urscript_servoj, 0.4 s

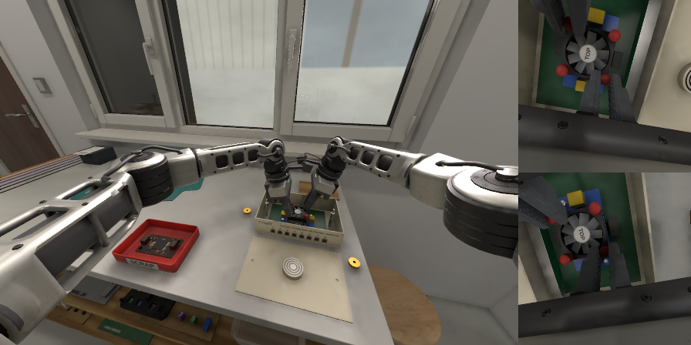R joints 94 2 -111 33 -53 74 115, 608 -27 63, 0 31 -95, 100 0 1, 12. L joints 88 16 -90 61 -78 75 133, 558 30 63, 0 -31 -95, -100 0 0, 12. Torso joints 327. Base. Camera 128 22 428, 85 21 -48, 24 -97 0
servoj([1.6413, 0.0327, -1.9459, 0.5751, -0.9335, 1.2844, 2.0090]) # right
rq_move(228) # right
servoj([1.5360, 0.2824, -1.5794, 1.0708, -1.3608, 1.3143, 2.3261]) # left
rq_move(228) # left
set_torso([0.327])
set_base([0.000, 0.000, 0.0000])

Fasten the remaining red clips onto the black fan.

servoj([1.6413, 0.0360, -1.9466, 0.5832, -0.9348, 1.2797, 2.0122]) # right
rq_move(193) # right
servoj([1.5383, 0.2777, -1.5831, 1.0681, -1.3632, 1.3191, 2.3296]) # left
rq_move(193) # left
set_base([0.000, 0.000, 0.0002])
